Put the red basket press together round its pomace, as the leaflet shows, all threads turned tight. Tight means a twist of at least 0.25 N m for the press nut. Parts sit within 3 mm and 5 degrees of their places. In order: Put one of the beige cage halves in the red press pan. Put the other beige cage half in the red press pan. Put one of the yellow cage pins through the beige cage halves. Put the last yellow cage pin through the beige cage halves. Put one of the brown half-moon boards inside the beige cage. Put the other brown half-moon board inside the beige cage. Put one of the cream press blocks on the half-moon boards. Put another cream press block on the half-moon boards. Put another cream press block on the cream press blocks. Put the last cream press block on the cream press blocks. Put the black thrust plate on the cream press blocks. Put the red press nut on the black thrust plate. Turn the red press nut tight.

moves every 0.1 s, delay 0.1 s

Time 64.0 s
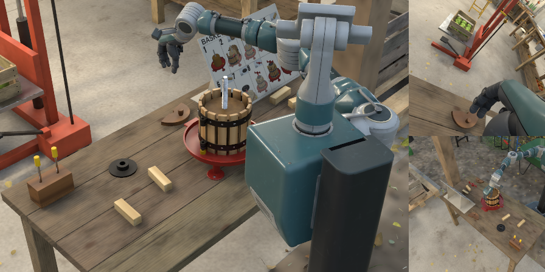C537 R466739655500600500445500583030t515524624i524569625m507569625r490540566l478539560e556688591

B500561564
B500559562
B501555558
B501549551
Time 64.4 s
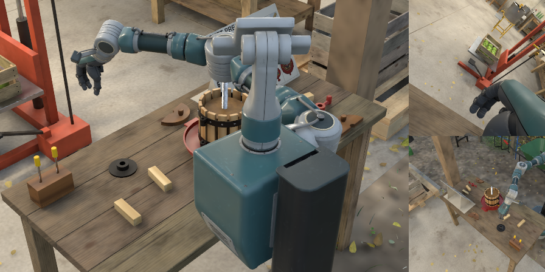C537 R411739623500600500430500571030t515524624i524569625m507569625r490540566l478539560e512688578

B501542543
B501532533
B501520522
B501508509
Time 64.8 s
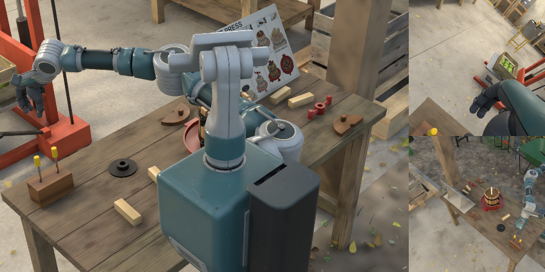C537 R379738597501600500422500562030t515524624i524569625m507569625r490540566l478539560e482688564

hold
hold
hold
hold
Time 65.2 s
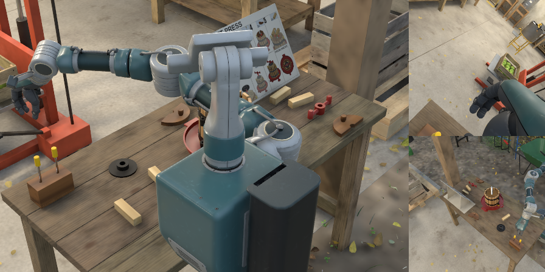C537 R378739597500600500421500562030t515524624i524569625m507569625r490540566l478539560e479688562

hold
hold
hold
hold
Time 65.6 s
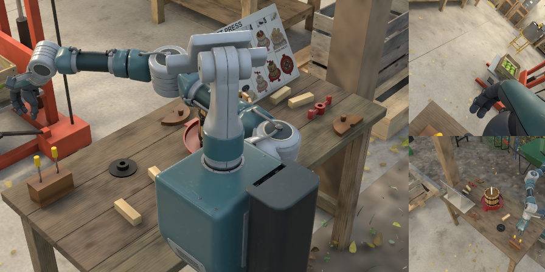C537 R377739597500600500421500562030t515524624i524569625m507569625r490540566l478539560e478688562

R501509497
R500520497
R500532497
R500539496
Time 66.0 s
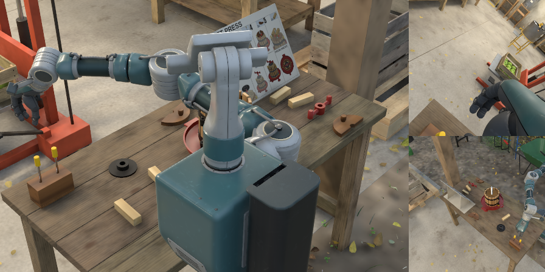C537 R377744596500600500421500562030t515524624i524569625m507570625r490540566l478539560e478691562

R501543496
R501541497
R501533497e496518495
R500522497e495511494
